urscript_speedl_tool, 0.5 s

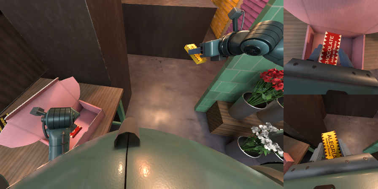R 233 250 433, -28 58 77, 94 -1 35, 49. L -341 479 201, -48 85 24, 46 0 89, 55. Base. Head -5 52. Camera 1386, 0 78 62, 100 0 0

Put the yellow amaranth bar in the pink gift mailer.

speedl(in_tool([0.000, 0.000, 0.000, 0.00, 0.00, 0.00]), a=5) # right
rq_move(163) # right
speedl(in_tool([0.000, -0.011, 0.004, 0.04, 0.01, -0.08]), a=5) # left
rq_move(137) # left
set_base([0.000, 0.000, 0.000])
set_head([0.00, 0.00])
